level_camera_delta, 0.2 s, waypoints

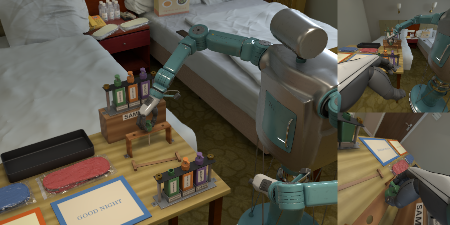R -100 1095 1500, 0 100 0, -78 0 -63, 24, tips 15 27 124, 24 66 126, 6 67 125. L 313 969 985, 38 76 52, 81 0 -59, 58, tips 15 -10 124, 24 -83 125, 7 -83 125. Base. Camera 1220, -1 56 83, 100 1 0

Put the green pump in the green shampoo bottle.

R499468501500499500485t501510497i499493498m500494498 L500500500501501501501t500500500i500500500m500500500 B500500500
